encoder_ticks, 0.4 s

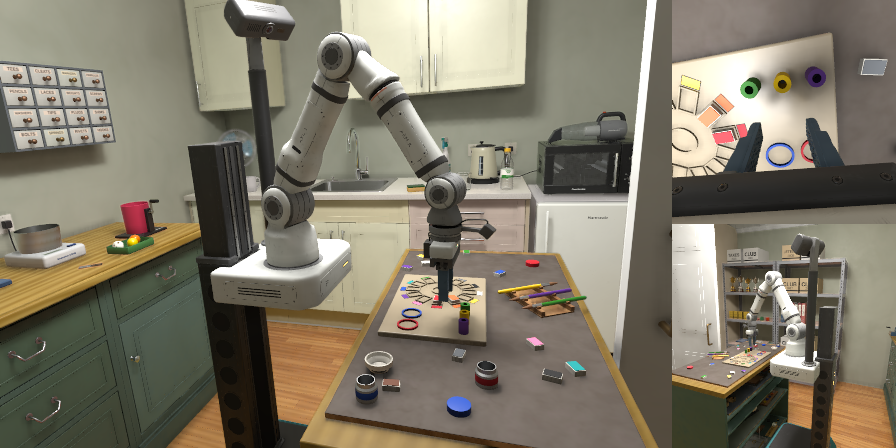R joints 15 26 121 1 33 -12, 485 -112 99, -1 1 -100, -6 -100 -1, 46. Torso joints 560. Base. Camera 586 -1019 486, -35 91 -24, 94 34 -7
2218,2344,3428,2057,2425,1910,46,560,0,0,2048

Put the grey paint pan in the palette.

2323,2413,3309,2049,2472,1864,46,560,0,0,2048
